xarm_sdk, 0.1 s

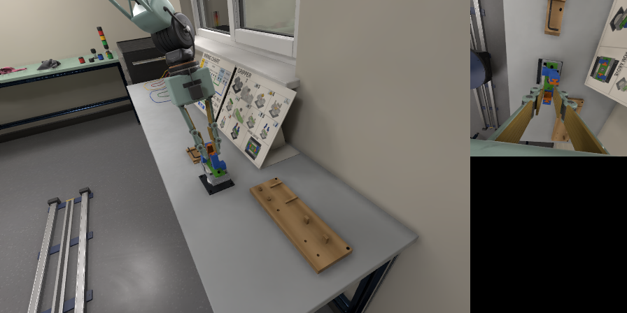R 869 240 145, 6 -25 -97, 100 1 6, 27. Base. Camera 695 -369 557, 32 75 -58, 89 -44 -8
arm.set_servo_cartesian([868.8, 240.3, 145.0, 176.4, 14.4, 89.9])
arm.set_gripper_position(131)
base.move(0.0, 0.0, 0.0)

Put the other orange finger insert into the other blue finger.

arm.set_servo_cartesian([868.8, 240.3, 157.0, 176.4, 14.3, 89.9])
base.move(0.1, -0.2, 0.0)
